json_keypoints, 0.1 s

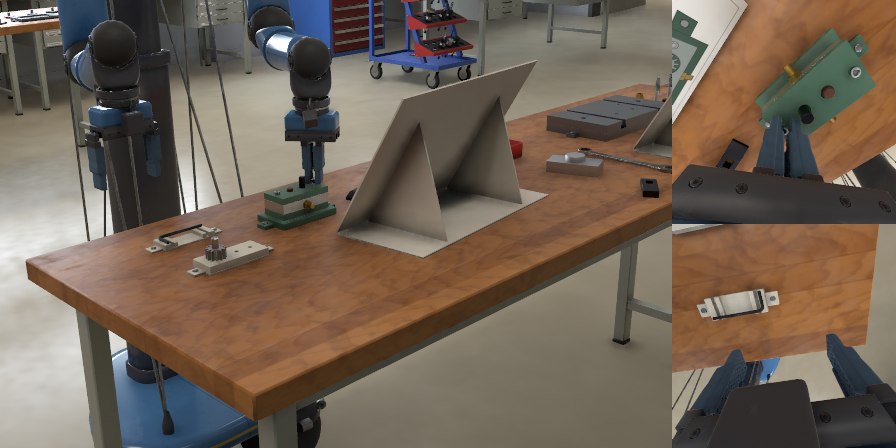R 400 -337 131, 0 0 -100, 0 -100 0, 94. L 497 3 72, 0 0 -100, -81 -59 0, 8. Base. Camera 1734 -1095 571, -69 64 -34, 69 73 -3
{"right": {"points": [399.7, -336.8, 251.0, 400.0, -279.9, 131.0, 400.4, -393.9, 131.1]}, "left": {"points": [496.7, 2.7, 192.0, 485.0, -5.7, 72.0, 508.1, 11.0, 72.0]}, "base": [0.0, 0.0, 0.000]}

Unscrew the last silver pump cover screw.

{"right": {"points": [399.6, -336.7, 251.1, 399.9, -279.8, 131.1, 400.3, -393.8, 131.2]}, "left": {"points": [496.0, 3.6, 191.6, 482.5, -13.6, 71.6, 509.3, 20.6, 71.6]}, "base": [-0.1, -0.1, 0.000]}
